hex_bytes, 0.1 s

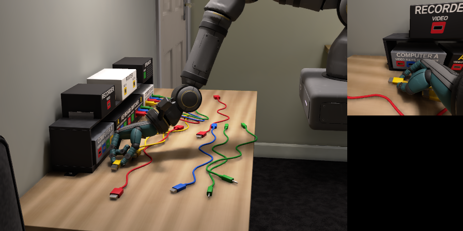R -128 393 1006, -29 69 -66, -92 0 40, 2, tips 13 28 104, 17 49 106, 6 36 60. Base. Camera 1165, 0 28 96, 100 1 0

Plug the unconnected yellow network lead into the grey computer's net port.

86F7E27B7800800800FFF8047C28257FC832818800800800800800800
